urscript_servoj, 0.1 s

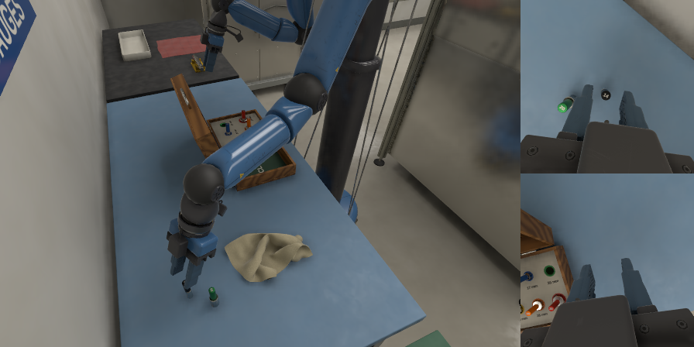R joints 9 -20 138 2 -99 -4, 361 -253 202, 34 -2 -94, -8 -100 0, 36. L joints 27 28 60 0 -64 0, 626 497 99, 37 19 -91, 46 -89 0, 36. Torso joints 803. Base. Camera 588 844 691, -27 -67 -69, -93 38 -1
servoj([0.1549, -0.3486, 2.4140, 0.0297, -1.7228, -0.0682]) # right
rq_move(157) # right
servoj([0.4775, 0.4935, 1.0547, 0.0031, -1.1145, -0.0054]) # left
rq_move(157) # left
set_torso([0.803])
set_base([0.000, 0.000, 0.0000])

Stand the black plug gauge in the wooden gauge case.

servoj([0.1524, -0.3468, 2.4116, 0.0265, -1.7226, -0.0665]) # right
servoj([0.4738, 0.5065, 0.9916, -0.0091, -1.0584, 0.0091]) # left
